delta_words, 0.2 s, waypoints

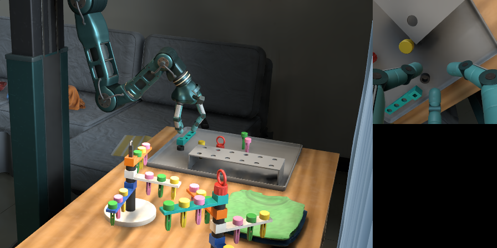R 23 588 1707, 0 100 -1, -100 0 0, 40, tips 0 -28 152, 24 14 152, -25 14 153. Base. Camera 702, 1 32 95, 100 -5 0

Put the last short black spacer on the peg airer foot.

R left 6 down 15 away 48 ccw 7t500501500i500500500m500500500 B500500500
